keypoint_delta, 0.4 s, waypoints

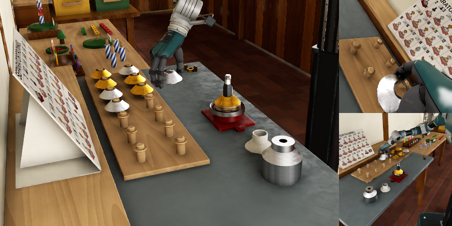R -20 464 1243, -2 100 -3, -68 -4 -73, 72, tips 15 3 124, 24 90 125, 6 88 125, -10 41 64, -22 39 58. Base. Camera 615, -2 42 91, 100 4 0

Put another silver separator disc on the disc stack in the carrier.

R658472527505498493507501504t500502500i500498500m500500500r500500500l500500500 B500500500
